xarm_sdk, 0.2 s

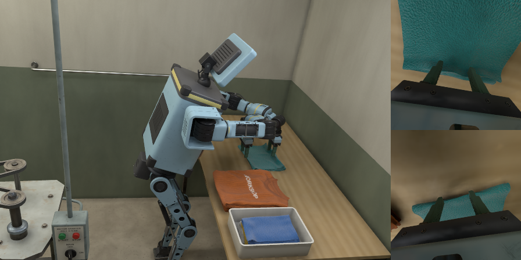R 411 89 847, 9 1 -100, -1 100 1, 60. L 585 88 852, 1 -1 -100, 2 100 -1, 60. Base. Camera -372 -1667 1981, 22 85 -47, 97 -20 11
right.set_servo_cartesian([410.8, 88.6, 846.7, 179.7, 5.0, -179.2])
right.set_gripper_position(467)
left.set_servo_cartesian([585.1, 88.0, 851.7, -179.6, 0.4, 179.0])
left.set_gripper_position(464)
base.move(0.0, 0.0, 0.0)

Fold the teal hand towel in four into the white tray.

right.set_servo_cartesian([425.3, 89.0, 846.7, 179.8, 8.6, -179.2])
left.set_servo_cartesian([586.4, 87.7, 845.7, -179.6, 0.4, 179.0])
base.move(0.0, 0.2, 0.0)
